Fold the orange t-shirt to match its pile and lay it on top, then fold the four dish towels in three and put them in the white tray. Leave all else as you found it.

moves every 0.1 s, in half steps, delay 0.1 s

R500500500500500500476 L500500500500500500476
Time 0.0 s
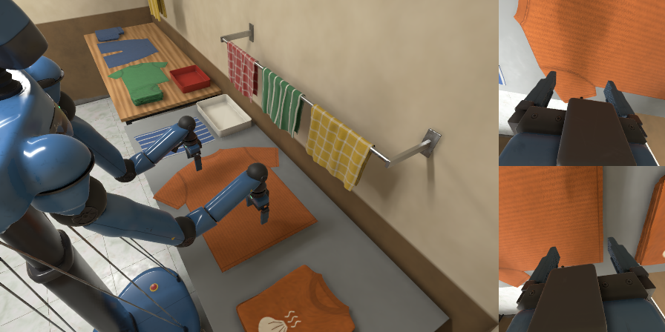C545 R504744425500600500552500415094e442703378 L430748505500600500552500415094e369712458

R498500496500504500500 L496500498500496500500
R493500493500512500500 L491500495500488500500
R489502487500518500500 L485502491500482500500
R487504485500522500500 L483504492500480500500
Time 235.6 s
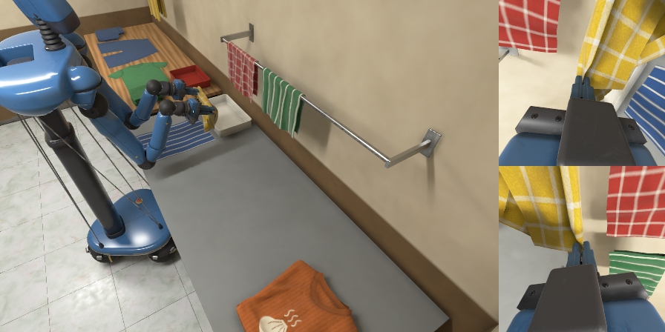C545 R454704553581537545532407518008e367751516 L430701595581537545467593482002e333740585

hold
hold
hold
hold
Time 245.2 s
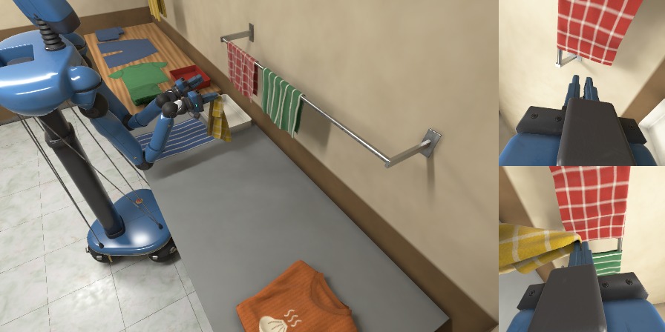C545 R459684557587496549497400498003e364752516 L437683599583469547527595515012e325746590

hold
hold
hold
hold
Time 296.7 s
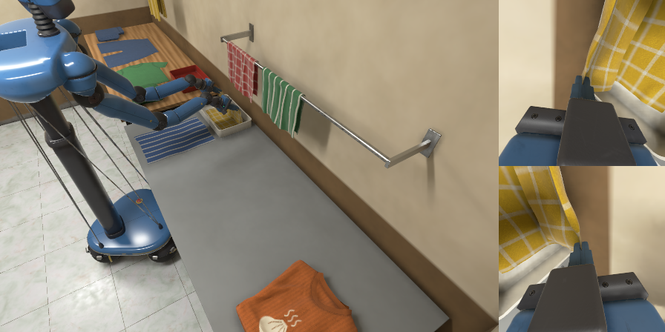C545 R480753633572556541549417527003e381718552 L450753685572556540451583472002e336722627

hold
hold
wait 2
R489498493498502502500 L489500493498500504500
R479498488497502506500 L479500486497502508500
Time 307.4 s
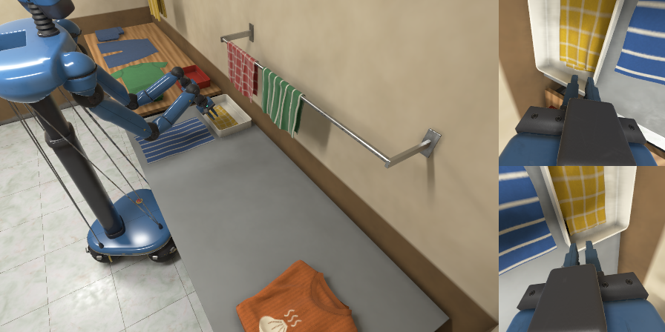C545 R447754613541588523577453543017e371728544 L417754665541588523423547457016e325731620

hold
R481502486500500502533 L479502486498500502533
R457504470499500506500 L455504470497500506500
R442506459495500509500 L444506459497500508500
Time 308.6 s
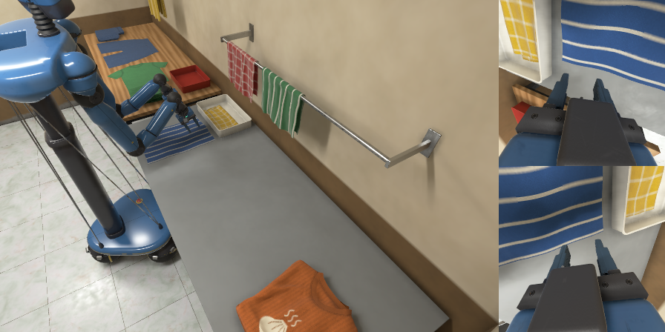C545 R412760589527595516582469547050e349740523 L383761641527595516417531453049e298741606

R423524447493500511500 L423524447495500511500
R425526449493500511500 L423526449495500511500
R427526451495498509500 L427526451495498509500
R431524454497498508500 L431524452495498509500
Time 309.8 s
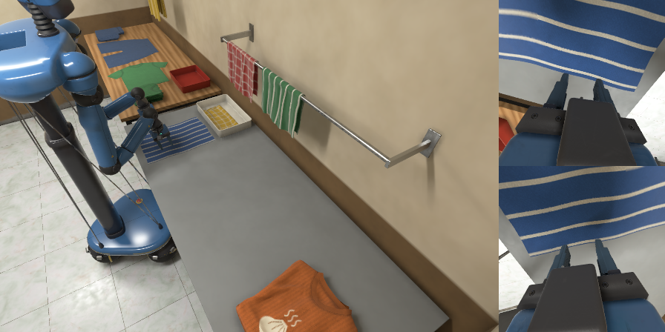C545 R379772567514599509585484550050e331742498 L349772619513599508415516450049e268741598

hold
R500504500498500502500 L498504498500500502500
R500510498496500504500 L498510498498500504500
R500518498494500505500 L498518498496500504500
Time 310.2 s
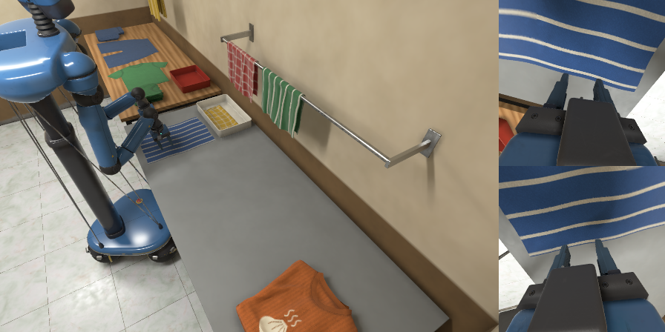C545 R379773567512599508586485550050e331742499 L349773619512599508414514450049e268741598

R500526498494500505500 L498524498497500506500
R500530498495500507500 L498530498497500508500
R500534498495500509500 L500534498495500509500
R500536500495500511500 L500536500495500509500
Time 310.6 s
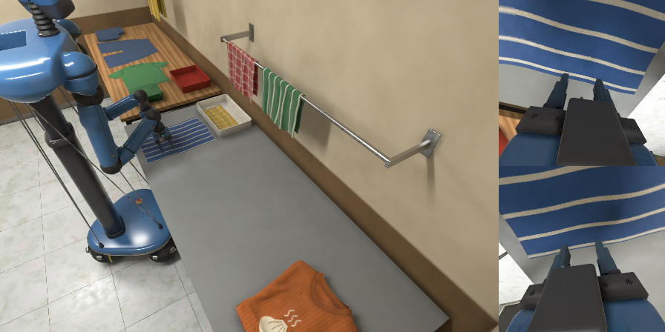C545 R379779566508600504586492550050e332742500 L349779618507600505414508450049e270741598

R500532502495500509500 L500532500495500509500
R500518500 L500518500
R500506500500500502500
hold
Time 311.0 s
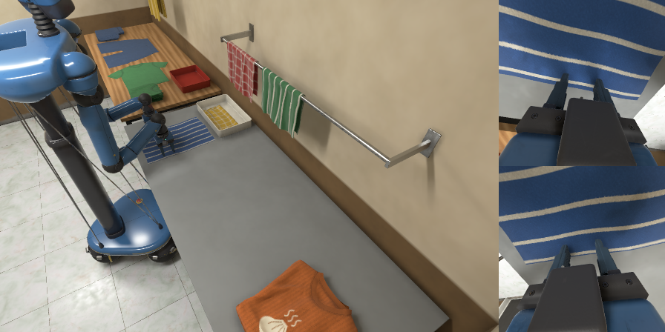C545 R379785566503600501586497550050e333742502 L349784618502600502414503450049e271741598

hold
L500500500
L500502500
R500502500 L500504500
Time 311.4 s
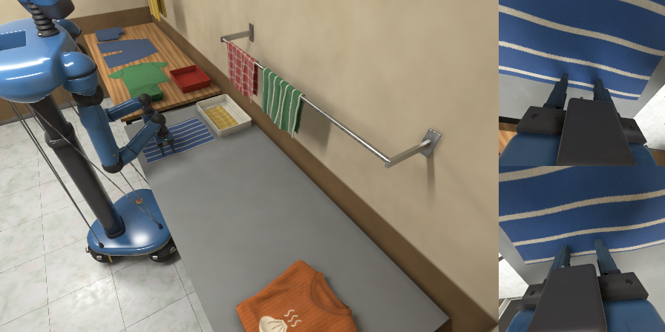C545 R379785566502600501586497550050e333742502 L349784618502600502414503450049e271741598

L500506500
R500502498 L500506500
L500506500
R500502500 L500506500
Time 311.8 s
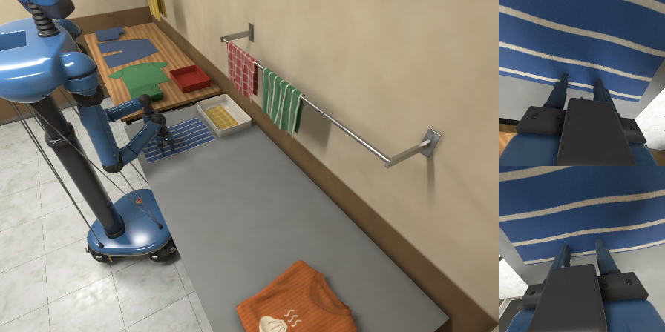C545 R379785566502600501586497550050e333742501 L349786618502600502414503450049e271741598

L500506500
L500508500
hold
hold
R500500500500500500460 L500508500500500498460
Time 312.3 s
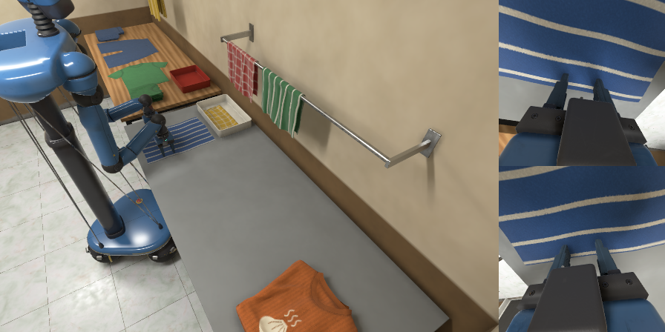C545 R379785566502600501586497550050e333742501 L349786618502600502414502450049e271741598

R500500500500500500460 L500506500500500498460
R502500502500500500460 L500506500500500498460
L500506500500500498460
R500500500 L500506502500500498468
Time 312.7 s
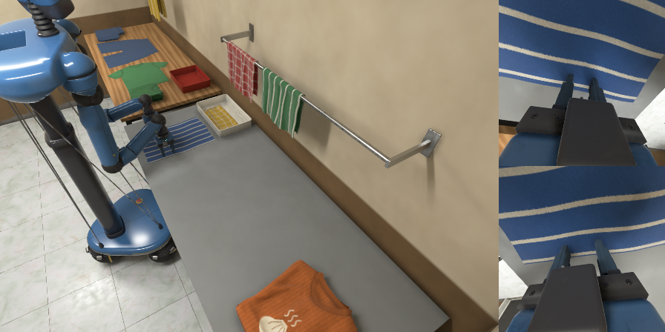C545 R379785566502600501586497550037e333742501 L348786618502600501413502450017e271741598

R500500500500500500463
hold
L500506500
hold
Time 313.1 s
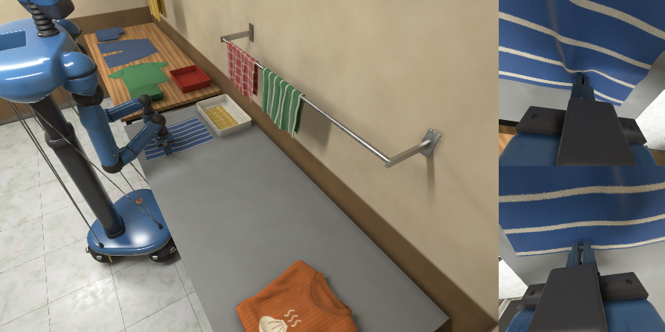C545 R379785566502600501586497550000e333742501 L349786618502600501413503450001e271741598

hold
R500502500
hold
R500502500
L500508500
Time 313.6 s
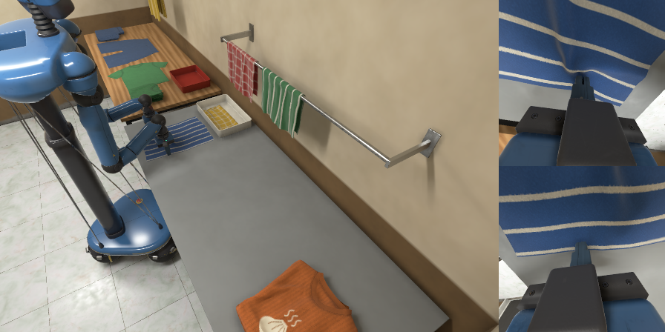C545 R379786566502600501586497550000e333742501 L349786618502600501414503450001e271741598

R500502502
L500506500500500500500
R502502500
R502502500
R500504500
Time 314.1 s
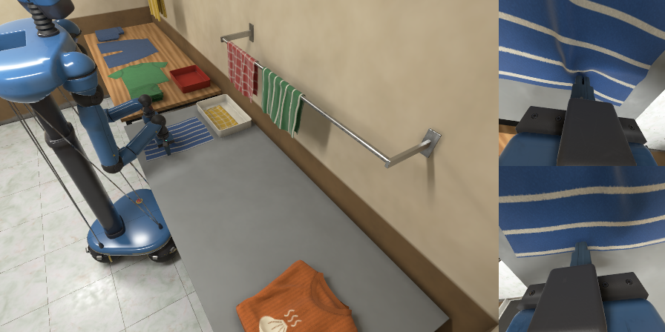C545 R379786566502600501586497550000e333742501 L349786618502600502414503450001e271741598

hold
hold
L500508500
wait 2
R500488502
R498478504
R498484504
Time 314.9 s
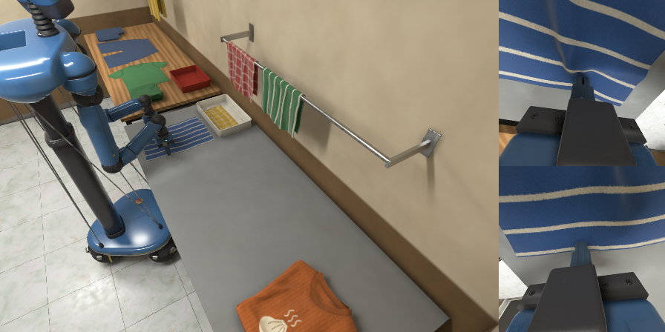C545 R379784566502600501586497550000e333742502 L349786618502600502414503450001e271741598

hold
hold
hold
R498498502500500500540
R496496502500500500540
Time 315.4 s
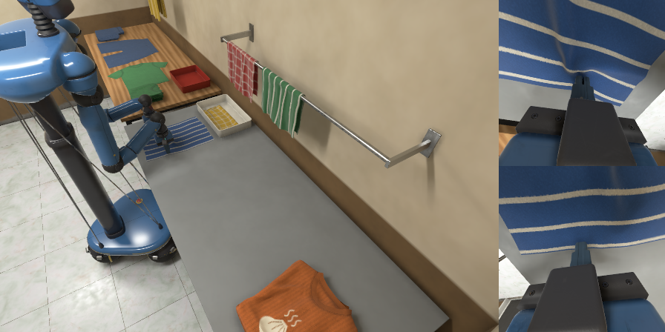C545 R379783567502600501586497550000e333742502 L349786618502600502414503450001e271741598

R494496503500502500540
R492496505500502500540
R494496505500502500540
R494498505500502500528
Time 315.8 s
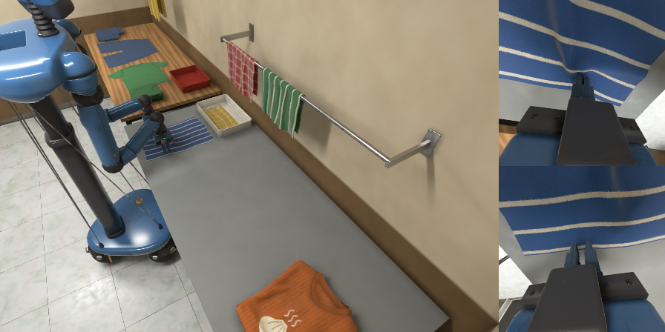C545 R377782567503600501587497549029e333742502 L349786618502600502414503450001e271741598

R496500504500502500500
R496502504
R499508506
R499514506498500502500
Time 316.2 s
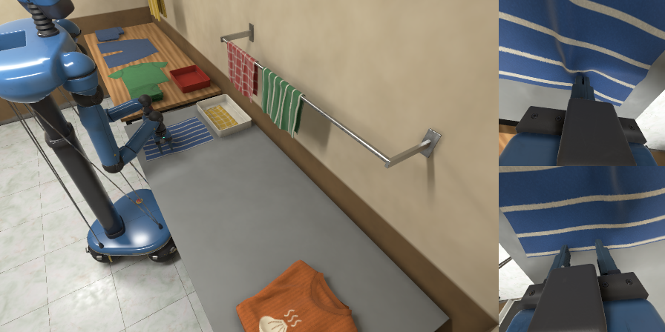C545 R376782568503600501587497548050e333742502 L349786618502600502414503450001e271741598

R500516504
R502514502
R500510502
hold
